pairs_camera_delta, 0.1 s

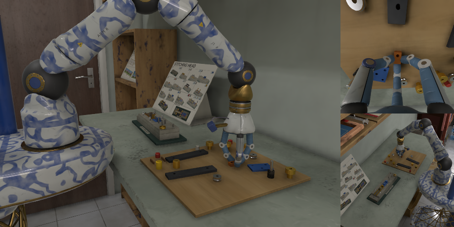R 196 138 801, 1 97 24, 13 -24 96, 11, tips 0 -15 146, 12 10 145, -10 5 145. Base. Camera 351, -1 -97 -24

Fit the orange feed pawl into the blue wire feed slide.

position x=-1 y=-4 z=+0 rotation rx=+0.1 ry=+0.0 rz=+0.0 grip=-11 thumb thumb_x=+0 thumb_y=+9 thumb_z=-4 index index_x=-11 index_y=-10 index_z=-7 middle middle_x=+8 middle_y=-4 middle_z=-5 | base forward=+0 left=+0 turn_left=+0.0
